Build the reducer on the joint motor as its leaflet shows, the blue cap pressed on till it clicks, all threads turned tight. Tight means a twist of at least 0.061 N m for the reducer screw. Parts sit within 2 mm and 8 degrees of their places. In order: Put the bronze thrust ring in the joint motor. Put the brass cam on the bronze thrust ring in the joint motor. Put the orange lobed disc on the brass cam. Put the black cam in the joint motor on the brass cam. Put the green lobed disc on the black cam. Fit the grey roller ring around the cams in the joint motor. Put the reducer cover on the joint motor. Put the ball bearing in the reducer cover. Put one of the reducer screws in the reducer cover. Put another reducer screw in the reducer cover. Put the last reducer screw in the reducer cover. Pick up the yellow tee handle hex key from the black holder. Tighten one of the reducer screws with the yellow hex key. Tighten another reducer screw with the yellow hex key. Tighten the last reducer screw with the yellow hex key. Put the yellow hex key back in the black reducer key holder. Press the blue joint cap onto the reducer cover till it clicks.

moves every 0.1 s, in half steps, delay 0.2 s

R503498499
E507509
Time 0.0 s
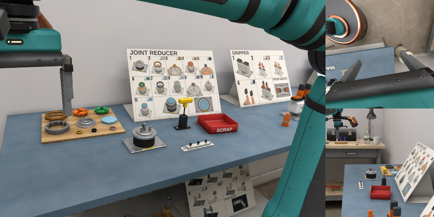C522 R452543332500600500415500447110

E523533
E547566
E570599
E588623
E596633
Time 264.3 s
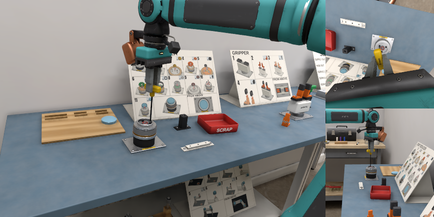C522 R497557423500600500452500412017

R501498497499370498500
R502500498500370498500
R502500498498376500500
R503498497498412499500
hold
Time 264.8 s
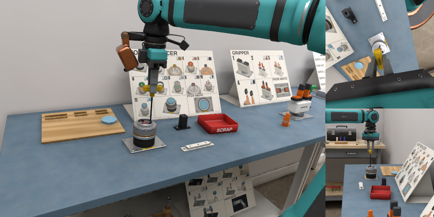C522 R497557422500600500551500414017

R501498498500484500500
hold
hold
hold
hold
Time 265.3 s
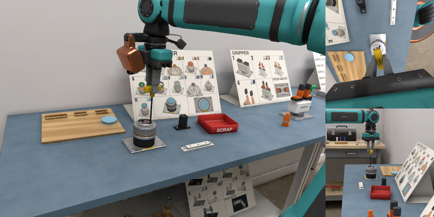C522 R497557422500600500561500421017

R504500498
R504502498500498500500
R503504500
R501504498
R501504498500508500500
R501502498500544500500
R500500500500586500500
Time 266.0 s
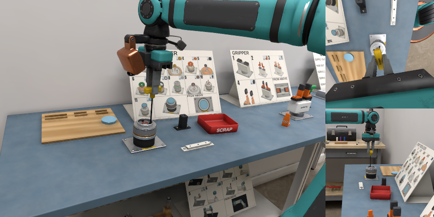C522 R497558422500600500561500421017

R502500501500616500500
R502500501501630498500
R502500501502634499500
R502500500502634498500
R502500500502634500500
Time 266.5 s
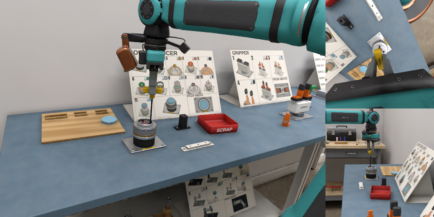C522 R497558422500600500488500401017

R504500501500634500500
R504498500500634500500
R503498500500634500500
R503498500501634498500
R503498499501634498500
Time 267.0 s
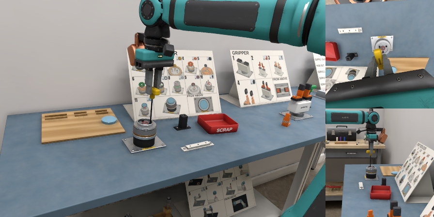C522 R498559423499600500411499455017

R502498499501634498500
R504498498500628498500
R504498498500606500500
R504498499500580500500
R502498499502546499500
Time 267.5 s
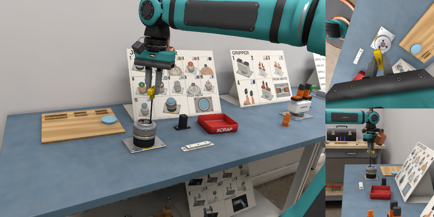C522 R498559423500600500411500546017

R502498499501522497500
hold
hold
R503498497500500500500
hold
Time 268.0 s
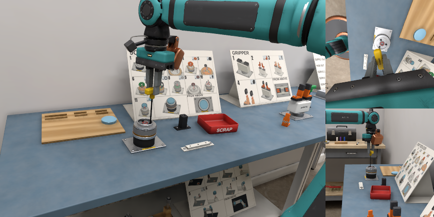C522 R498559423501600500422500563017

hold
R502498499500530500508
R503498497500560500500
R503498497500582500500
R503496497500588500500
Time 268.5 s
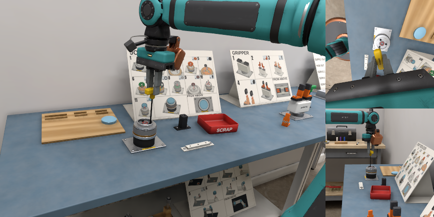C522 R498559423500600500432500573017

R504496498500590500500
R504496497500590500500
R503496497500590500500
R503496497500586498500
R502496498500574498500
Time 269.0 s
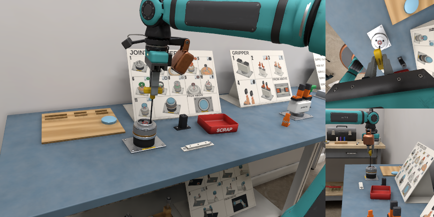C522 R498559422500600500491500600018

R502496498500556500500
R502498498500534500500
hold
hold
hold
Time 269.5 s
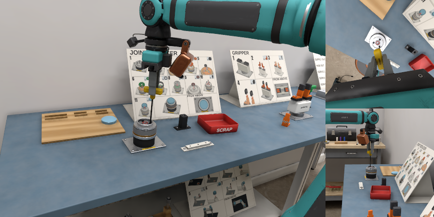C522 R498559422500600500529500596018

hold
R502498499500514500500
R502498499500526500500
R501498497500536500500
R501498497500536500500
R501498497500528500500
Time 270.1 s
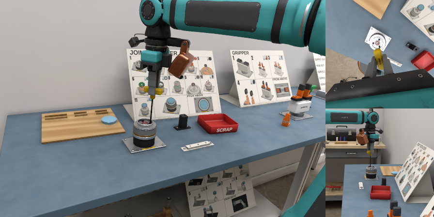C522 R498559422500600500541500591018

hold
hold
hold
hold
R502496499501482502490
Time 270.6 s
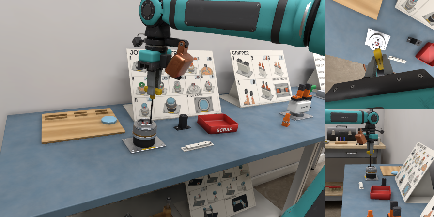C522 R498559422500600500552500586018

R502496499501468502500
R502496499500468500500
R502494499500480500500
R502488499500490500500
R502484499500488500500
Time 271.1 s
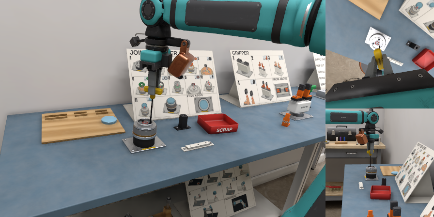C522 R498558422500600500538500593017

R502486499500458500500
R501492502500422500500
R501496502500398500500
R500498502500388500500
R500500500502384500500
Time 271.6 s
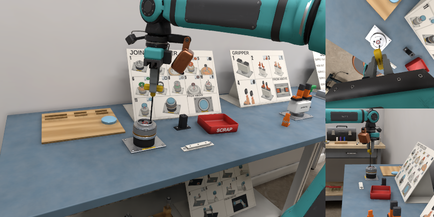C522 R498557423500600500501500600017

R500500500502384500500
R500500500500384500500
R500500500500384500500
R499500502500382500500
R499500499500382500500
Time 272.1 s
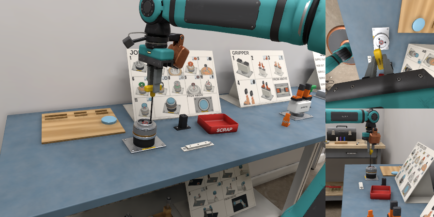C522 R498557423501600500425500567017

R499498498500384500500
R499498498501390502500
R500498498500422502500
R500498498500458502500
hold
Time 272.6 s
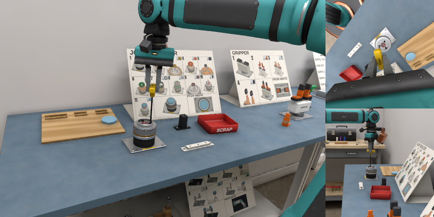C522 R498557423500600501401500490017

R502498498
hold
hold
R502500498
R502502498
R502504498500498500500
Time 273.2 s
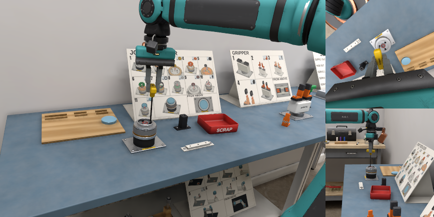C522 R498557423500600500401500486017

R502504498
R502504498
R502504498500504500500
R502502498500520500500
R502500498498538498500
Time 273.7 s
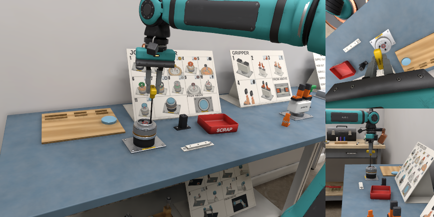C522 R498558423499600500401499486017

R502498498498550498500
R502498498500552498500
R504498498500536500500
hold
hold
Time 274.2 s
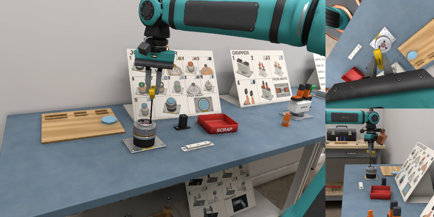C522 R498559423500600500401500516017

R502498498500502498500
hold
hold
hold
R504498499498526500508
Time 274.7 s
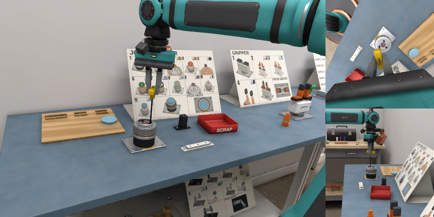C522 R498559423500600501402500519017

R504498499498548500500
R504498499500558498500
R504498499499550498500
R502498499501532497500
hold
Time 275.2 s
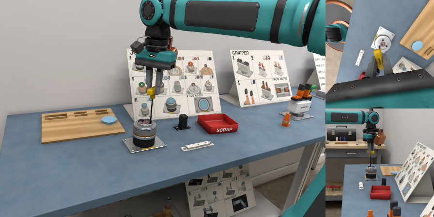C522 R498559423500600500411500546017

hold
hold
R503498498501500502500
hold
hold
hold
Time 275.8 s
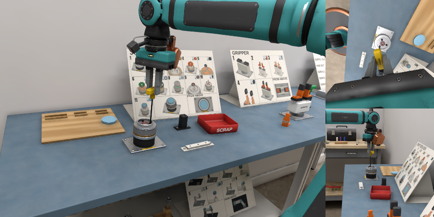C522 R498559423500600500414500551018

R502498499499528498500
R503498498500554500500
R503498498500574500500
R505498496500578500500
R503498497500568500500
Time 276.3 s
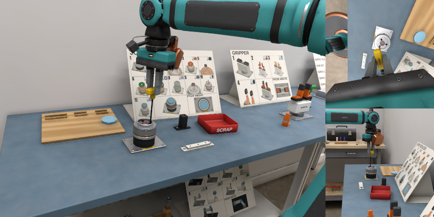C522 R498559423500600500425500566018

R502498497501554498500
R502498497501532498500
hold
hold
hold
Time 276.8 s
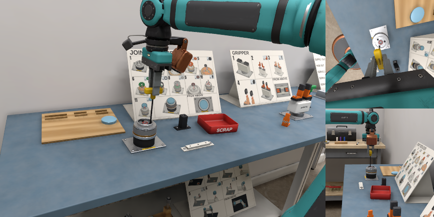C522 R499559423500600500458500591018

hold
R503498499500528500500
R503498497500556500500
R503498497500576500500
R504498495500578500500
